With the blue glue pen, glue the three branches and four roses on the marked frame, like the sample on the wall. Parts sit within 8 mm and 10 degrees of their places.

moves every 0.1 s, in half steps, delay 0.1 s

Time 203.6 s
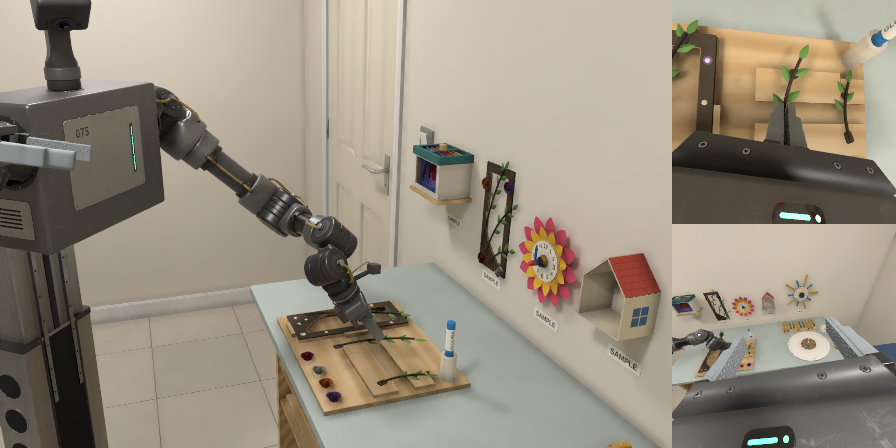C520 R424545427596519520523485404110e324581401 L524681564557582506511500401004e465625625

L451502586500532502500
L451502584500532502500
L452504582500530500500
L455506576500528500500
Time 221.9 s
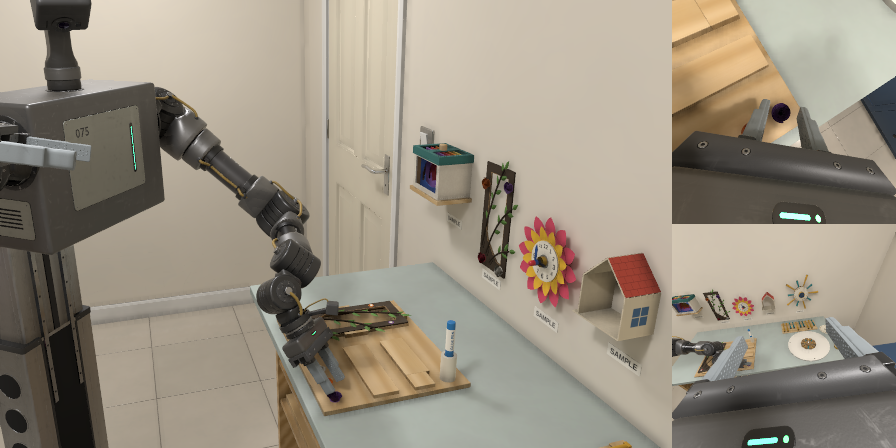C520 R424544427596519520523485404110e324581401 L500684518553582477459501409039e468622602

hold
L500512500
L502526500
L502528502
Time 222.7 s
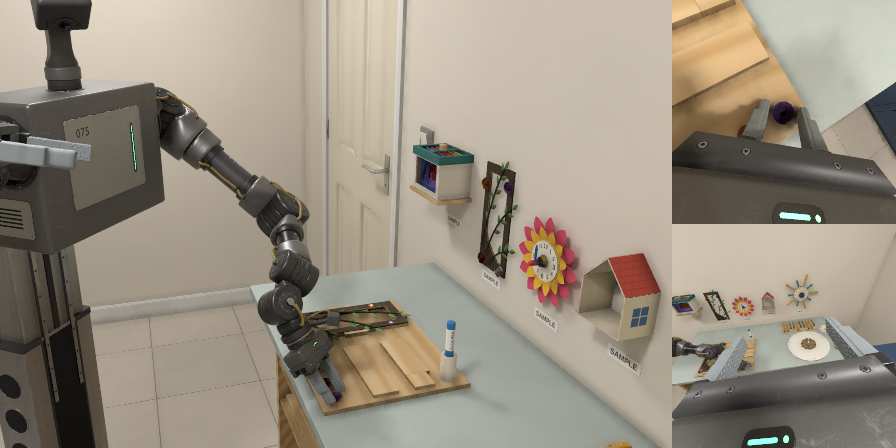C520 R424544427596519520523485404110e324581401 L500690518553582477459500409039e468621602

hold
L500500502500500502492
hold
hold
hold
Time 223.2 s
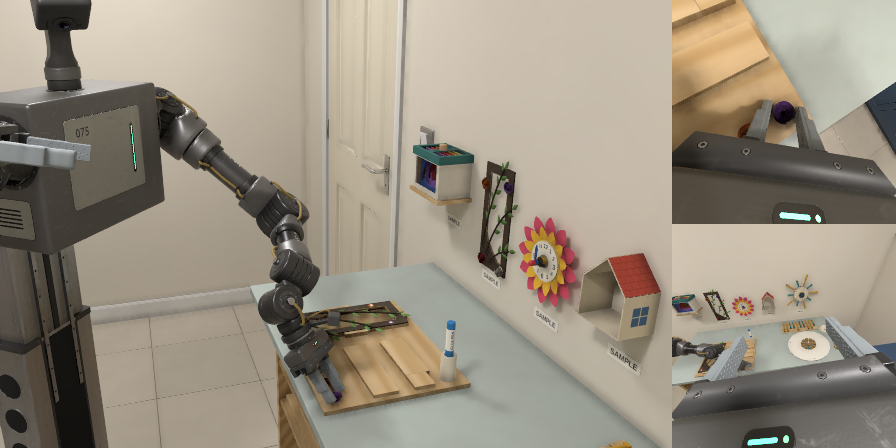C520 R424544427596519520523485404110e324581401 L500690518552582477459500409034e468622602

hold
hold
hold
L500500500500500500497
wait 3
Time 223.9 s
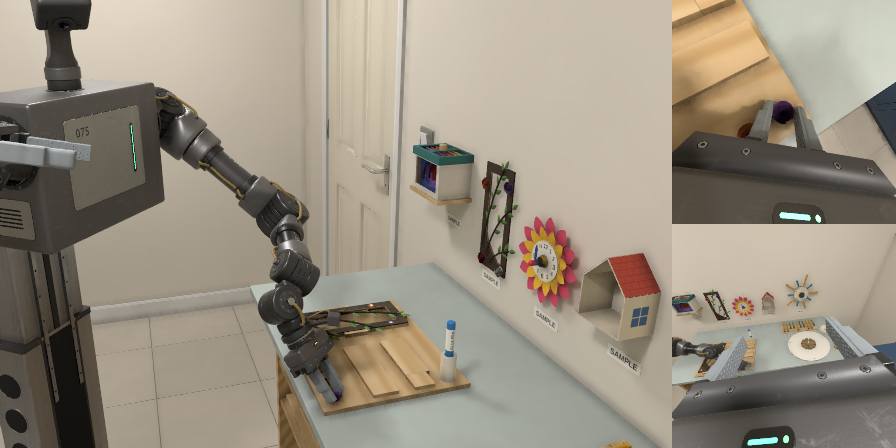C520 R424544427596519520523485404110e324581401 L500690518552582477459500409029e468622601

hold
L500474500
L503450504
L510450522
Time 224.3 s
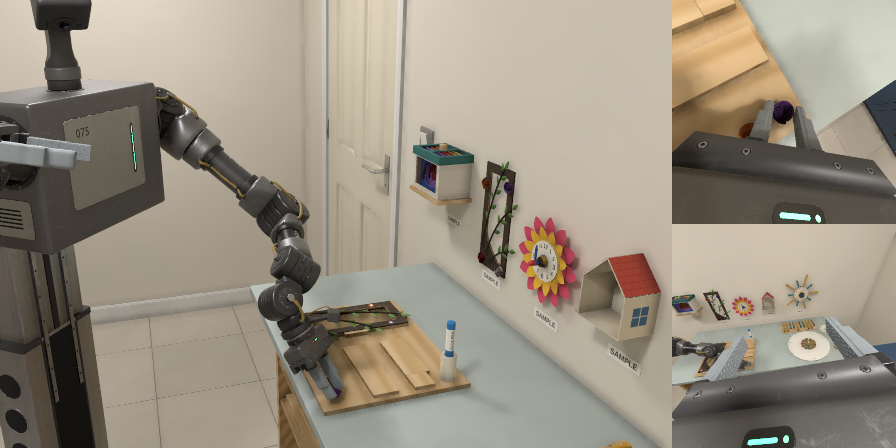C520 R424545427596519520523485404110e324581401 L500686518552582477459500409029e468621602

L520462543500498500500
L531480567500494500500
L541496588500492500500
L544502595500492500500
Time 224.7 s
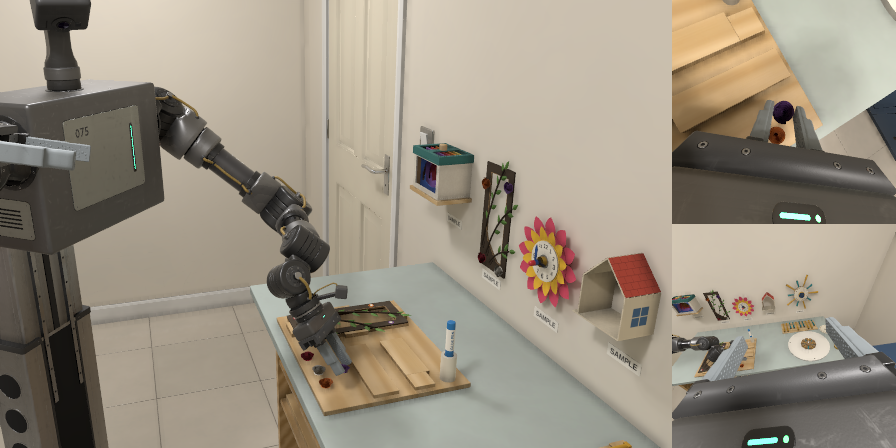C520 R424545427596519520523485404110e324581401 L505680529553582478461500408029e469621609

L545500597500492500500
L544500595500492500500
L544500595500492500500
L544500595500494500500
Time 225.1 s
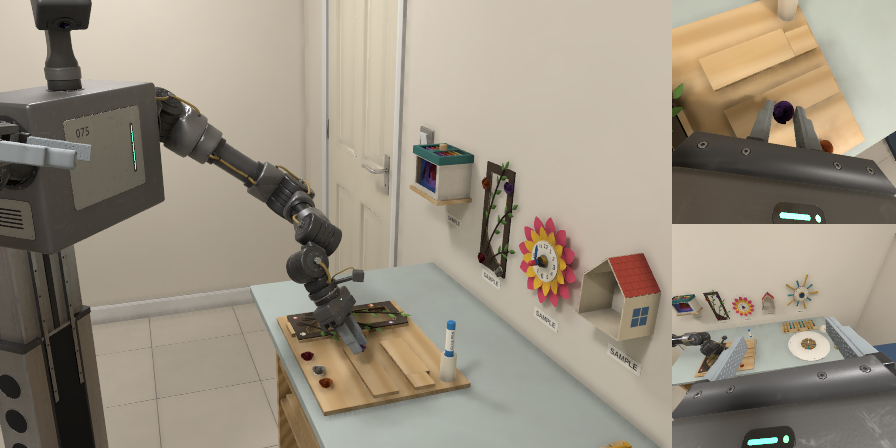C520 R424544427596519520523485404110e324581401 L515680550554582481467500406029e471617627

L547500597500494500500
L547500597500492500500
L544500595500492500500
L544500595500492500500
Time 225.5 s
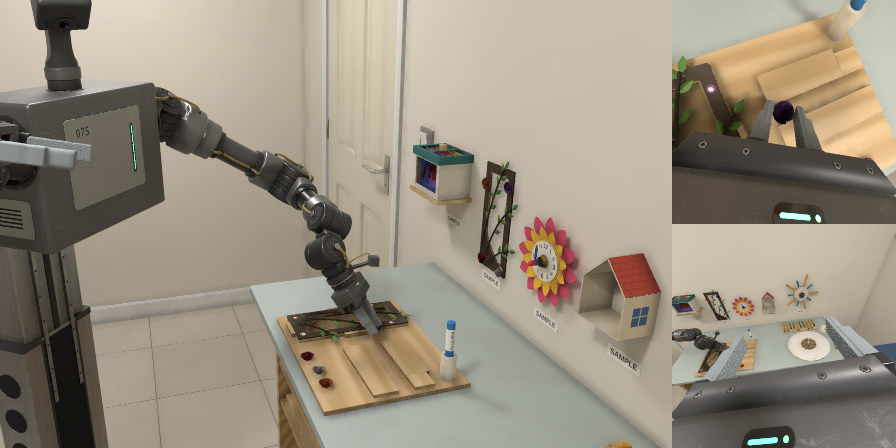C520 R424544427596519520523485404110e324581401 L525680572555582484472500404029e470612643

L544500594500492500500
L541502588500494498500
L535508577500494498500
L521520547500496500500
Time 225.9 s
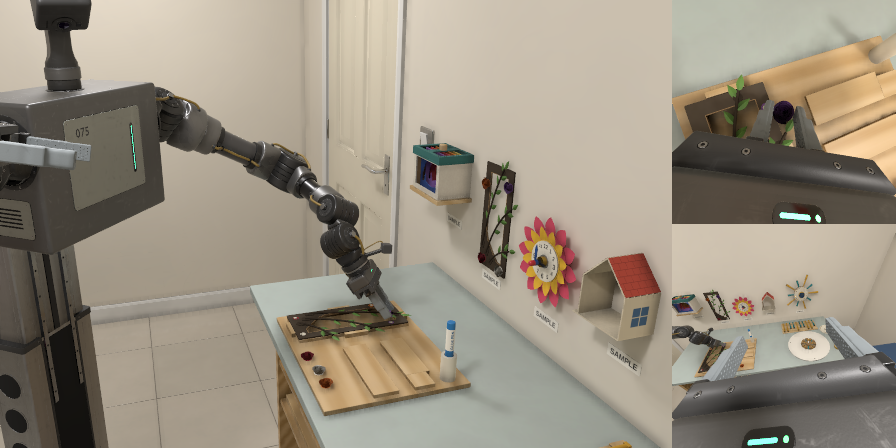C520 R424544427596519520523485404110e324581401 L534680591556582487477500403029e467607656

L508528519
L501520504
hold
hold
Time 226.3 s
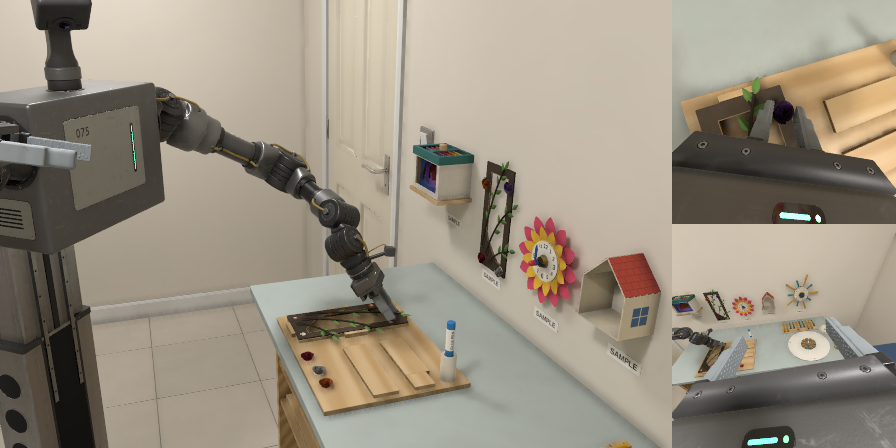C520 R424545427596519520523485404110e323581401 L536684596556582487478500402029e465607658

hold
L500506500
L500512500
L500514500
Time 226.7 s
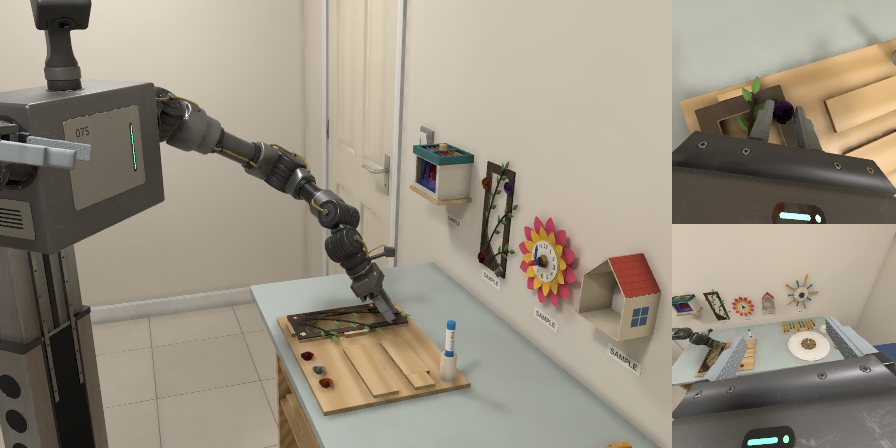C520 R424544427596519520523485404110e324581401 L536685596556582488478500402029e465607657

L500512500
hold
hold
hold
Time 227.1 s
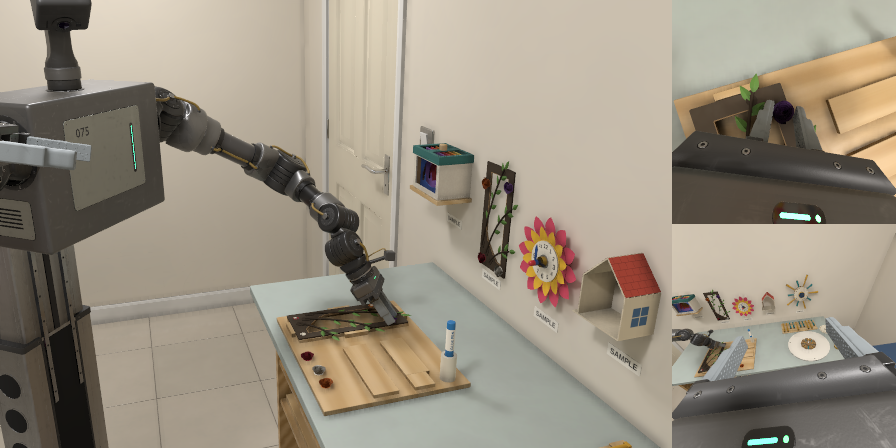C520 R424544427596519520523485404110e324581401 L536687596556582487478500402029e465608657

L500500500500500500511
hold
hold
hold
L500488500
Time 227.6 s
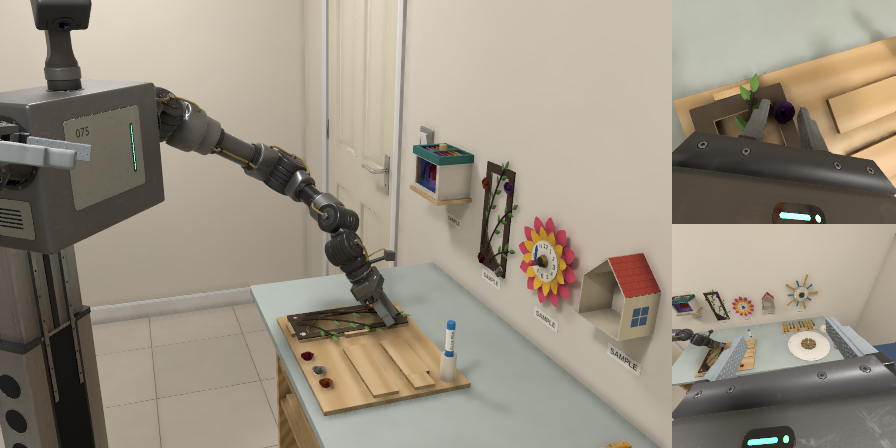C520 R424544427596519520523485404110e324581401 L536687596556582487478500402040e465608657

L498464498
L488456482500502500500
L473464456500504500500
L459480434502506502500
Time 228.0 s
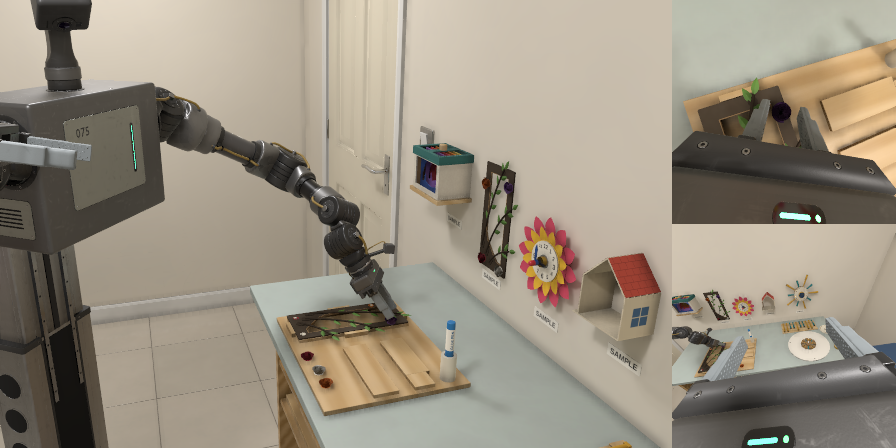C520 R424544427596519520523485404110e324581401 L535681594556582487478500402040e466606658

L450492420502506502500
L447498410500508500500
L445502411500508500500
L445502411500508502500
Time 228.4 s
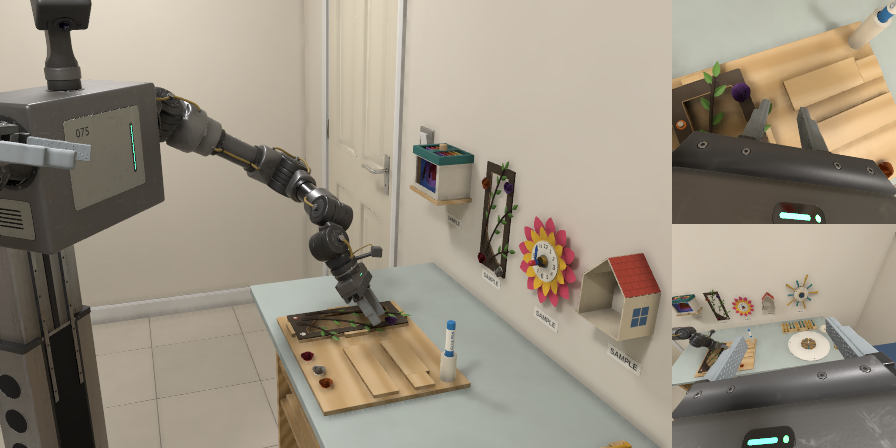C520 R424545427596519520523485404110e323581401 L525679577555582485473500404040e468610650

L445500411500508502500
L445500411500508500500
L443500411500508500500
L443500411500508502500
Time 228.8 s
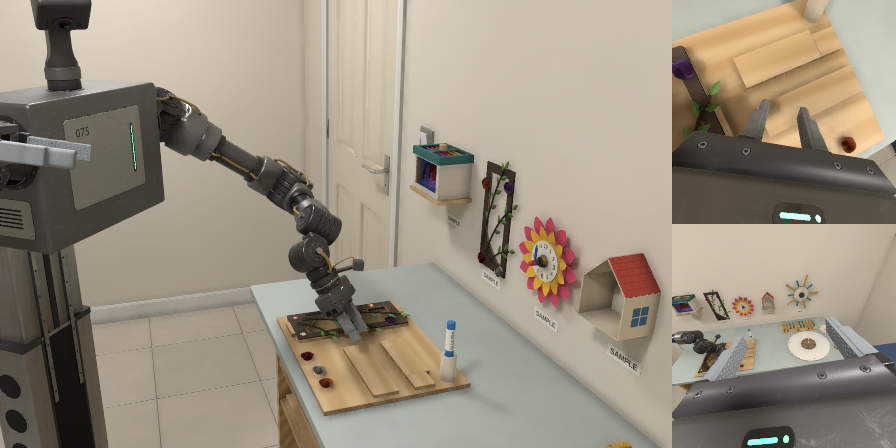C520 R424544427596519520523485404110e323581401 L513679558554582482467500405040e470616636

L445500411500508502500
L448504416500508502500
L451508424500508500500
L465516443
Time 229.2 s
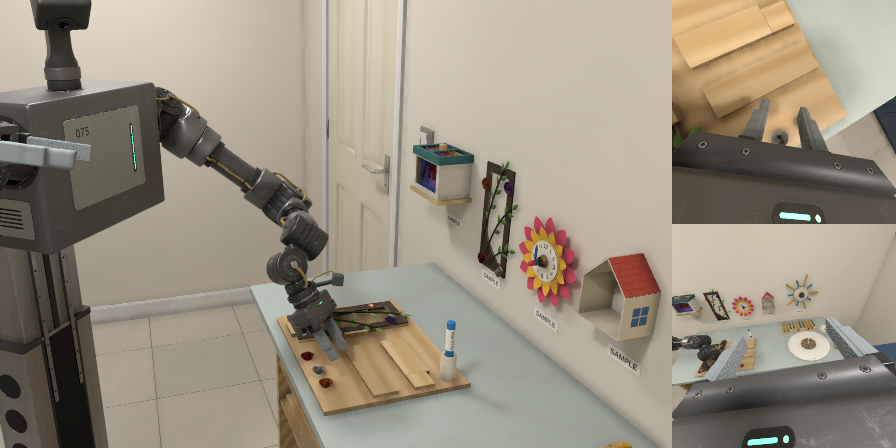C520 R424544427596519520523485404110e323581401 L501679538551583479462500408040e469621619

L482526471500502500500
L495526493
hold
L500502502
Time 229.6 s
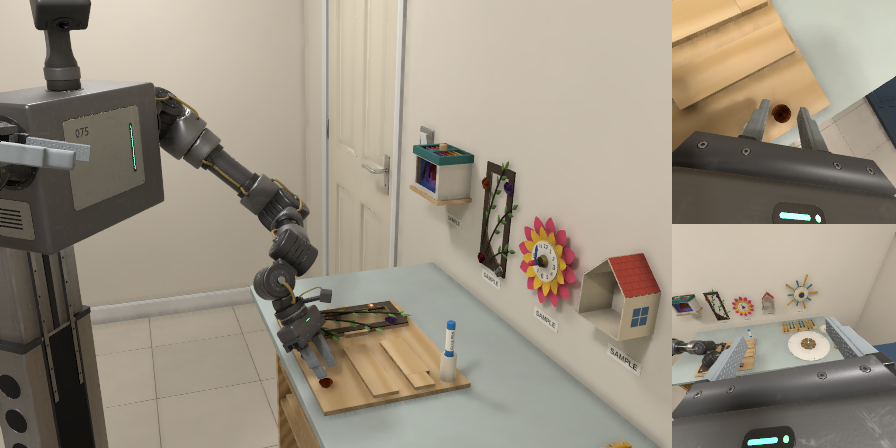C520 R424545427596519520523485404110e324581401 L496684530551583478460501409040e468623613

hold
hold
L500512498
L500524500
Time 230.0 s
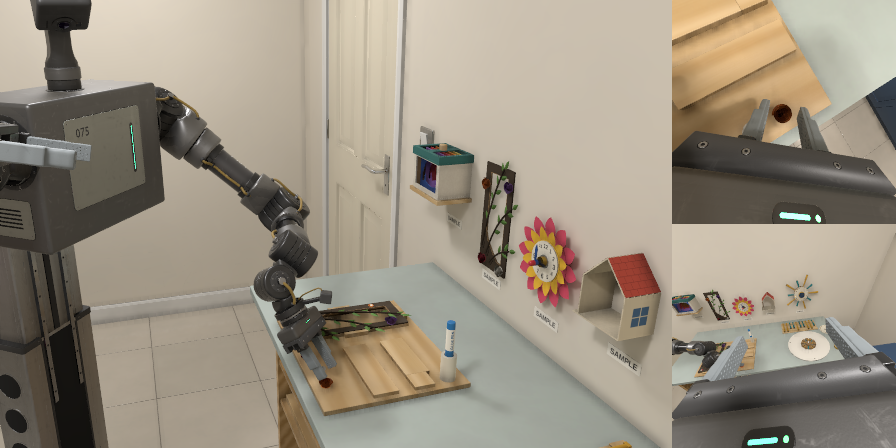C520 R424544427596519520523485404110e324581401 L496684531551583478459500409040e468623613

L500528500
L500524500
L500514498
hold
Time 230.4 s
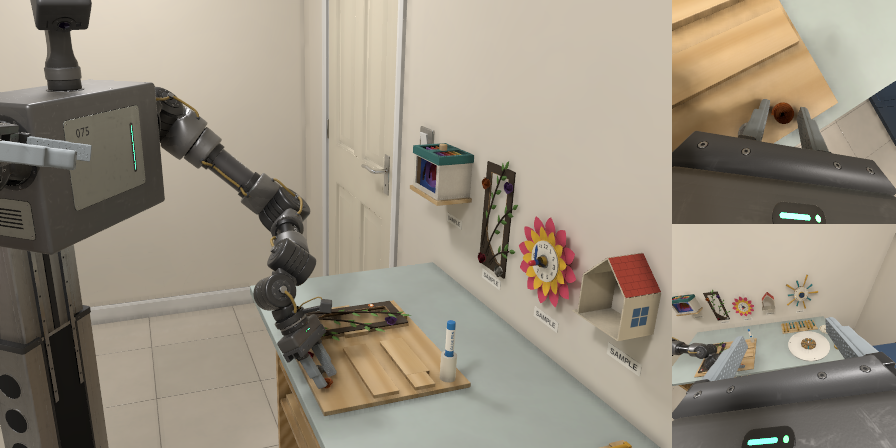C520 R424544427596519520523485404110e324581401 L496689530551583478459500409040e468622613

hold
hold
L500500502
hold
L500500500500500500493
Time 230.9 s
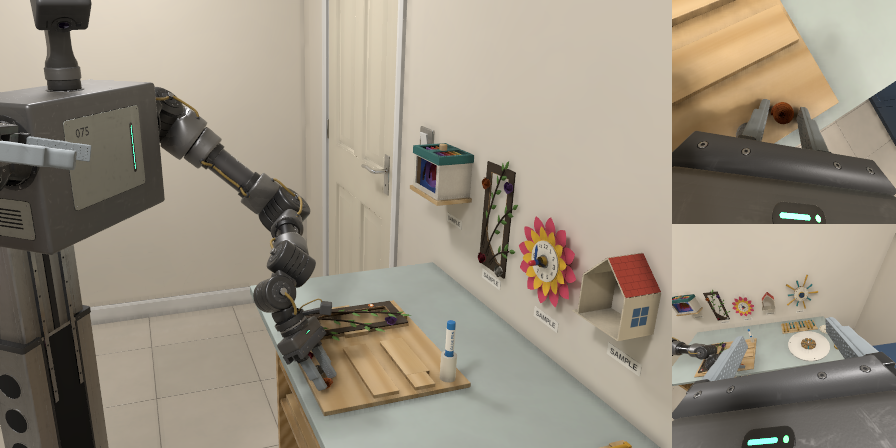C520 R424544427596519520523485404110e324581401 L496690530551583478459500409040e468622613

hold
hold
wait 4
L498500500500500500497
L500500500500500500497
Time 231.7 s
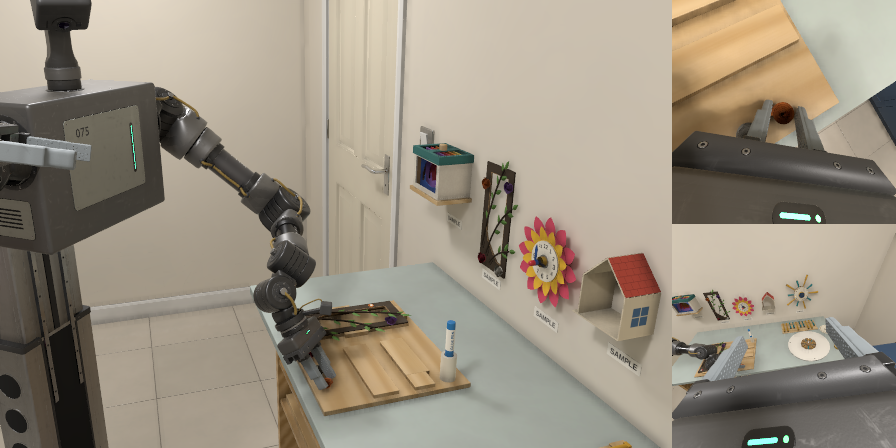C520 R424544427596519520523485404110e324581401 L496690530551583478459500409033e468622613

hold
hold
hold
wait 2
L500472502
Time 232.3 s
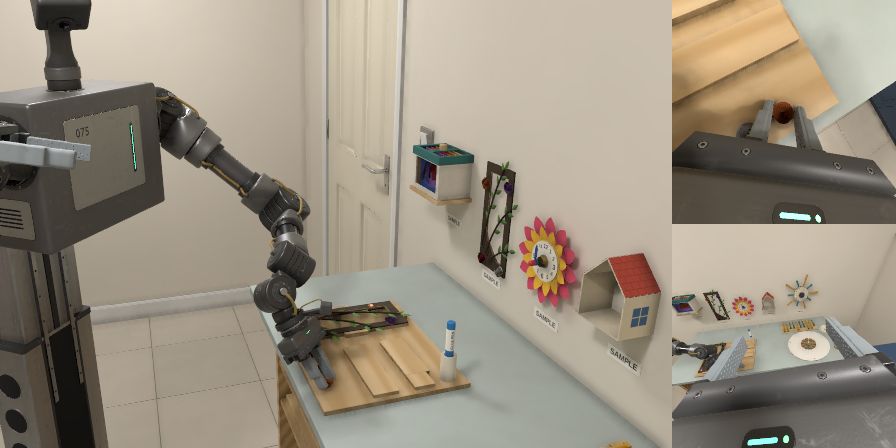C520 R424544427596519520523485404110e324581401 L496690530551583478459500409030e468622613

L501446506
L507450527
L516466554500496500500
L527482580500494502500
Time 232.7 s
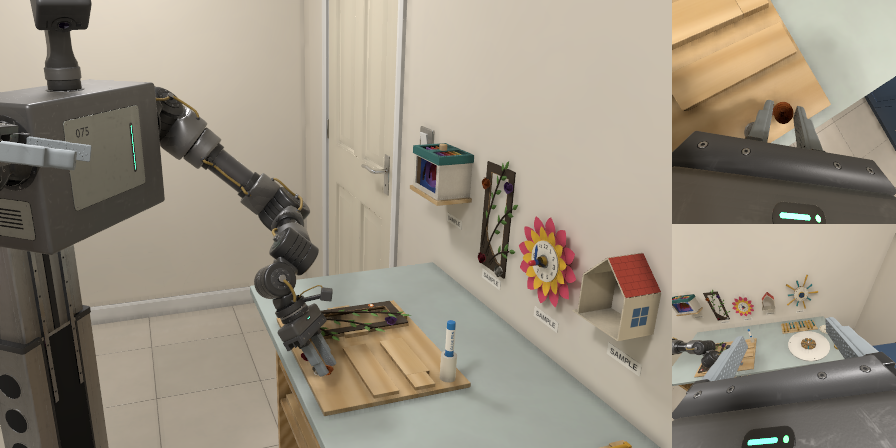C520 R424545427596519520523485404110e323581401 L496682532551583477459500409030e468623615

L535494599500494502500
L537500609500492500500
L535500609500492500500
L534500606500494500500
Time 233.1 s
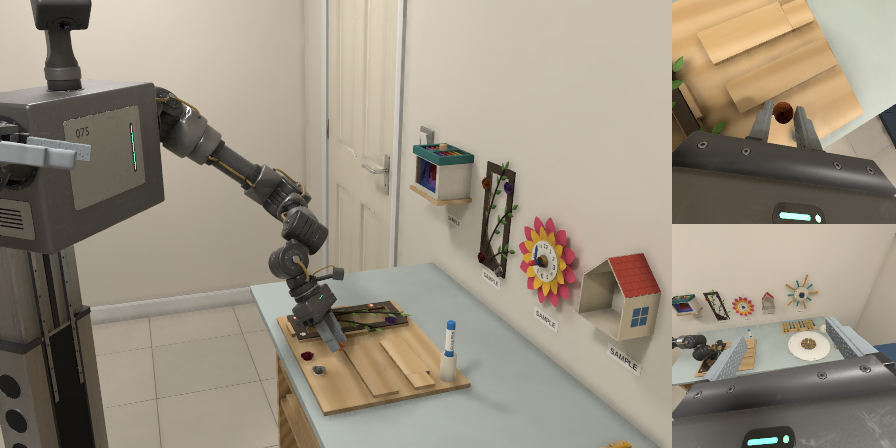C520 R424545427596519520523485404110e324581401 L502679550551583480463500407030e468619632

L536500607500492500500
L536500605500492500500
L536500605500492500500
L536500607500494500500
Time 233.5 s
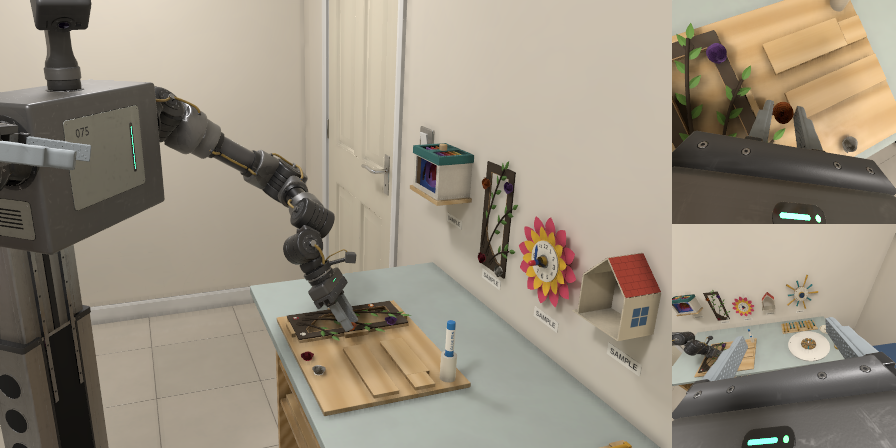C520 R424544427596519520523485404110e324581401 L511679576553583483469500405030e465612653

L534500608500494500500
L536500607500492498500
L536500605500492498500
L531502600500494500500
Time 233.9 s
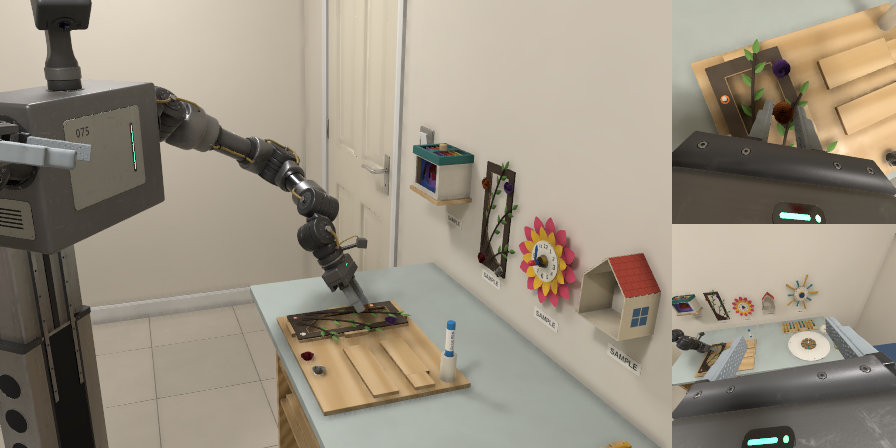C520 R424544427596519520523485404110e324581401 L518680600554583486475500403030e459604669

L529506588500494500500
L519520558
L509528525500498500500
L501520506
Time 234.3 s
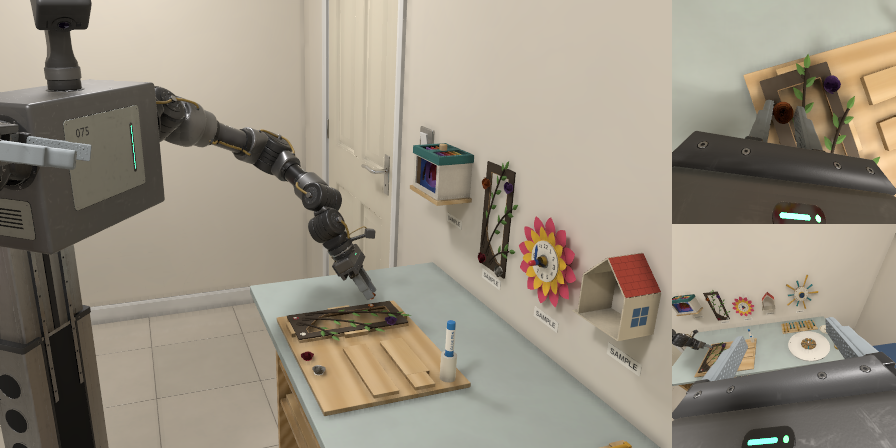C520 R424544428596519520523485404110e324581401 L524682618554583488478500402030e454599677

hold
hold
L500500500
hold
